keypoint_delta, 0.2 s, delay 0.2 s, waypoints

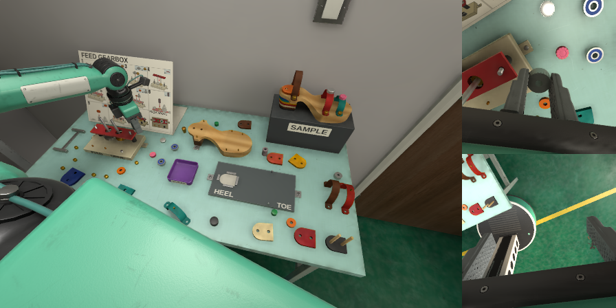R 569 137 130, 0 100 0, 89 0 -46, 110. L -338 536 538, 0 100 0, 64 0 -77, 25. Base. Head 27 52. Camera 659, 0 79 61, 100 0 0

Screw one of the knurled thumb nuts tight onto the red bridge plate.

R500500500 L447514527481501519514500481 B500500500 E496500
